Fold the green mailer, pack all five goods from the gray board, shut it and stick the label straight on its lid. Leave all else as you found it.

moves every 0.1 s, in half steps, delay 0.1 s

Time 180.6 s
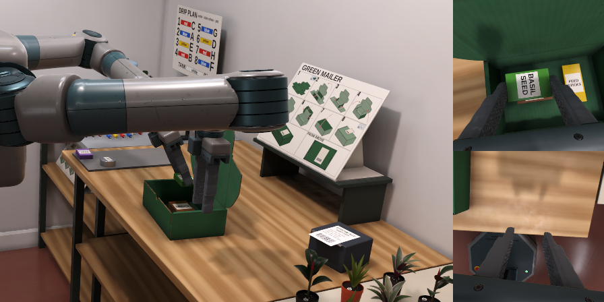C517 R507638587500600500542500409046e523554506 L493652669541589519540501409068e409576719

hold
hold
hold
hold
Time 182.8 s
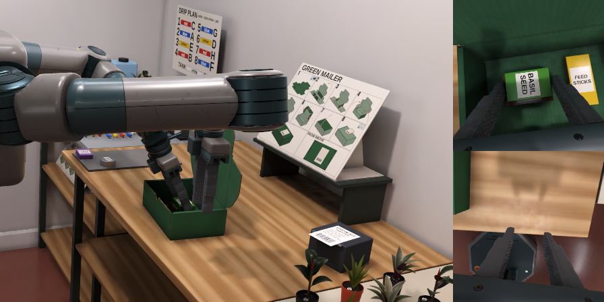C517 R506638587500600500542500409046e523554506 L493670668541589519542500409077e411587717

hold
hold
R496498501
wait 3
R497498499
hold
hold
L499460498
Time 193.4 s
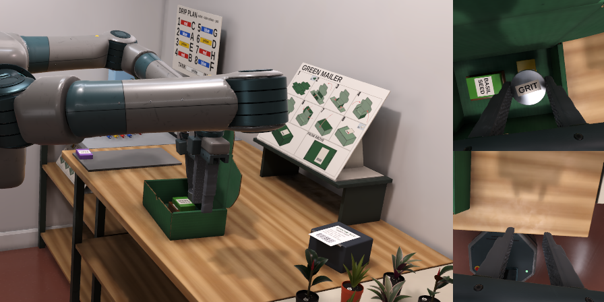C517 R506638587500600500542500409046e523554506 L502657648516599507541500409052e433571702

L494586500
L494566500
L496542499500500500510e505522494
L496522501500500500509e501514497
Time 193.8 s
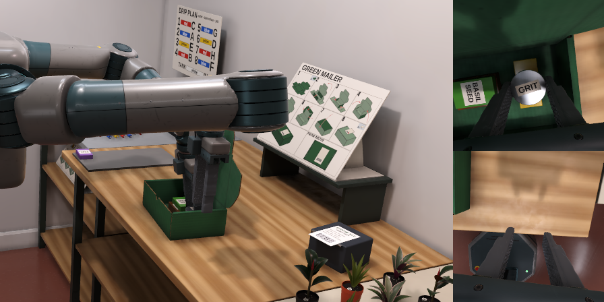C517 R506638588500600500542500409046e523554506 L502670648516598507540500409052e434580701

Le503502497
hold
hold
L497498499
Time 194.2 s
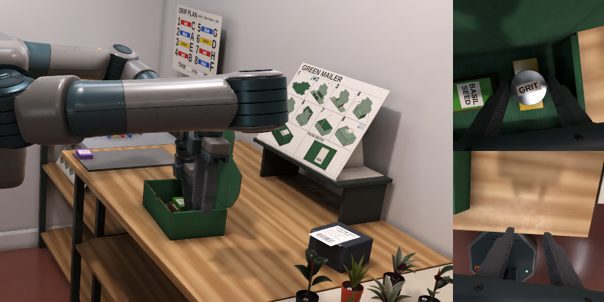C517 R506638587500600500542500409046e523554506 L502672648516599507541501409061e434581701

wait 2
L496458501
L495418506
L495378510
L488368521500500500504e479424519
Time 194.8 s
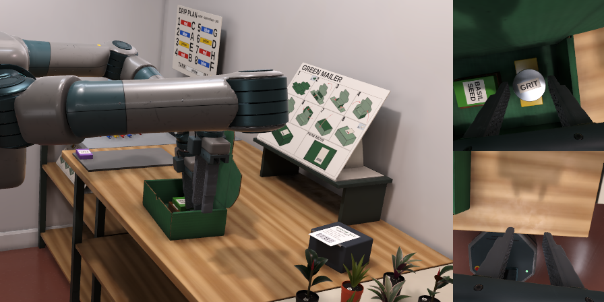C517 R506638588500600500542500409046e523554506 L502665648516598507541500409061e433578701

L475386546e455432537
L458414574500500500505e433446553
L444450602e414472565
L434476617498500501505e400488569
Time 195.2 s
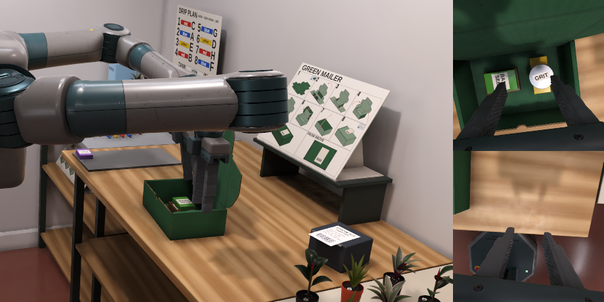C517 R506638587500600500542500409046e523554506 L498649656516598508541500409071e427567707

L430492625
L427502628500500500505
L427504628
L427504628501500502505
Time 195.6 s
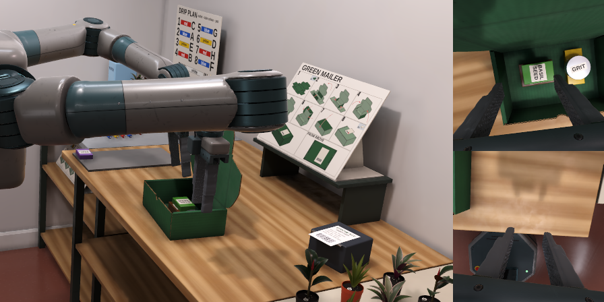C517 R506638588500600500542500409046e523554506 L488647675516598507540500409081e410566718

L427504628e387508546
L427504626501500502504e389506539
L424506623e391502533
L419508620
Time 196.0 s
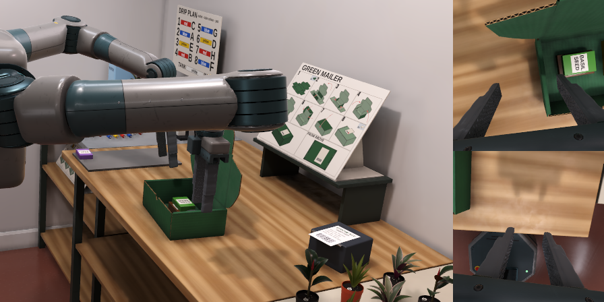C517 R506638588500600500542500409046e523554506 L476648695516599507540500408090e392567726

L413510616
L405510612
L399514605
L395516600e381510508
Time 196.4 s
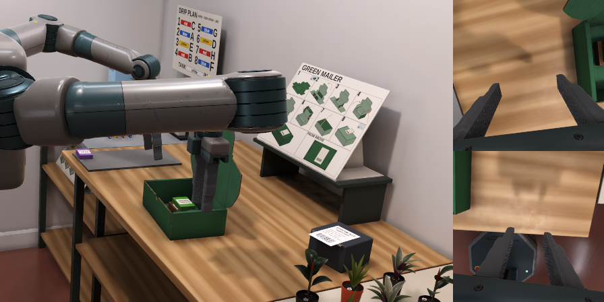C517 R506638588500600500542500409046e523554506 L463650714516599507540500408090e373569730

L392518597
L391520593500498500500
L389520594
L389520592
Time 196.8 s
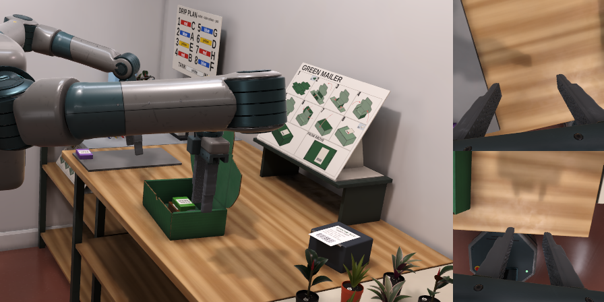C517 R506638588500600500542500409046e523555506 L446653729516599507540500409090e354571731

L389520592e403512487
L389520592e409508483
L389518592
L389520592
